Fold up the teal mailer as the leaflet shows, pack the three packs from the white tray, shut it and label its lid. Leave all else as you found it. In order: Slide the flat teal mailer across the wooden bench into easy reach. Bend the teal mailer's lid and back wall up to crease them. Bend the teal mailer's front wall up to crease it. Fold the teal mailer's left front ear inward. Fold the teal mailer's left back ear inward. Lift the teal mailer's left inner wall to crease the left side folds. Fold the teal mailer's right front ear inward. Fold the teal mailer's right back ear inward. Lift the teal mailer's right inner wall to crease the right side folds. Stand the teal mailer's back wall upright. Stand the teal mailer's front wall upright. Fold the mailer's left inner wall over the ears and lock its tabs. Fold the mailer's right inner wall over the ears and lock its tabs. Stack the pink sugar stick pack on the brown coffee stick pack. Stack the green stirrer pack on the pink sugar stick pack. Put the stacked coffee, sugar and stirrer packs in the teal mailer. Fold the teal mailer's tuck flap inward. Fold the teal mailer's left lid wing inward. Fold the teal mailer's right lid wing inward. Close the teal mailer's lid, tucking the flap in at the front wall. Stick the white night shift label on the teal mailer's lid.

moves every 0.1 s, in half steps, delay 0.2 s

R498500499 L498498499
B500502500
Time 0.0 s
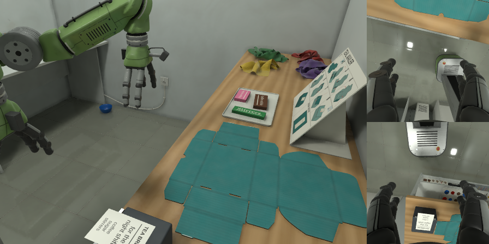C531 R418585348500600500521500598126t518426647i518574647m482574647r482426647e354549315 L468580434500600500479500402126t518574647i518426647m482426647r482574647e397542416

B500507498
B501515496
R498498504 B501522495
B502530494
B502536492
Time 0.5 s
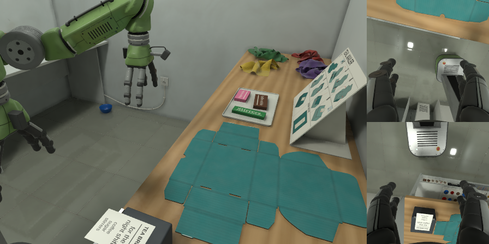C531 R419585352500600500522500598126t518426647i518574647m482574647r482426647e355549320 L470579437500600501478501402126t518574647i518426647m482426647r482574647e399542421

B503543490
B503548489
B503553488
B503556487
B504560486
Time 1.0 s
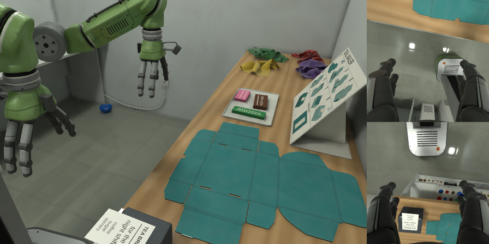C531 R424585369500600500525500597126t518426647i518574647m482574647r482426647e358549336 L478580453500600500475500403126t518574647i518426647m482426647r482574647e405542436

B504563486
B504564485
B504565485
B504565485
L496498498 B504564486
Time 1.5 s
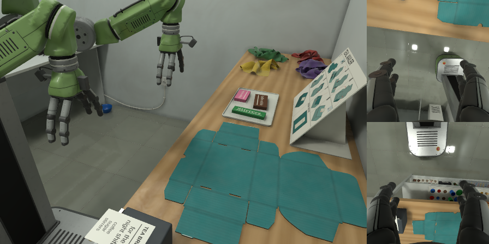C531 R434585399500600500531500595126t518426647i518574647m482574647r482426647e368549372 L493580480500600500469500405126t518574647i518426647m482426647r482574647e421542468

B504561486
B503558487
B503555487
B503551488
B503545489
